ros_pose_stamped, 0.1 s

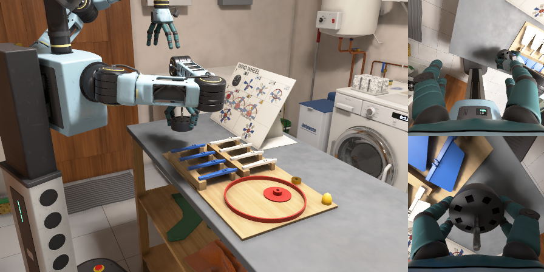R 410 -174 102, 0 0 -100, -37 93 -1, 74, tips 19 -44 131, 19 46 131, -19 45 131, -19 -44 131. L 475 -6 378, 0 0 -100, 0 -100 0, 112, tips 19 66 131, 19 -66 131, -19 -66 131, -19 66 131. Base. Camera -475 -1073 553, 69 62 -37, 67 -75 0
right_pose: {position: {x: 0.4103, y: -0.1738, z: 0.1023}, orientation: {x: -0.191, y: 0.982, z: -0.003, w: 0.000}}
right_gripper: {position: 0.0737}
right_thumb: {thumb_x: 0.0189, thumb_y: -0.0440, thumb_z: 0.1307}
right_index: {index_x: 0.0186, index_y: 0.0459, index_z: 0.1313}
right_middle: {middle_x: -0.0186, middle_y: 0.0455, middle_z: 0.1314}
right_ring: {ring_x: -0.0186, ring_y: -0.0438, ring_z: 0.1315}
left_pose: {position: {x: 0.4750, y: -0.0062, z: 0.3783}, orientation: {x: -1.000, y: 0.000, z: 0.001, w: 0.001}}
left_gripper: {position: 0.1117}
left_thumb: {thumb_x: 0.0186, thumb_y: 0.0661, thumb_z: 0.1311}
left_index: {index_x: 0.0186, index_y: -0.0661, index_z: 0.1310}
left_middle: {middle_x: -0.0186, middle_y: -0.0661, middle_z: 0.1310}
left_ring: {ring_x: -0.0186, ring_y: 0.0661, ring_z: 0.1310}
base: {forward: 0.0000, left: 0.0000, turn_left: 0.000}

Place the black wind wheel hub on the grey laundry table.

right_pose: {position: {x: 0.4134, y: -0.1006, z: 0.0940}, orientation: {x: -0.216, y: 0.976, z: 0.001, w: 0.001}}
right_gripper: {position: 0.0586}
right_thumb: {thumb_x: 0.0179, thumb_y: -0.0120, thumb_z: 0.1256}
right_index: {index_x: 0.0206, index_y: -0.0021, index_z: 0.1193}
right_middle: {middle_x: -0.0166, middle_y: -0.0025, middle_z: 0.1184}
right_ring: {ring_x: -0.0166, ring_y: 0.0021, ring_z: 0.1185}
left_pose: {position: {x: 0.4747, y: -0.0060, z: 0.3784}, orientation: {x: -1.000, y: 0.000, z: 0.001, w: 0.001}}
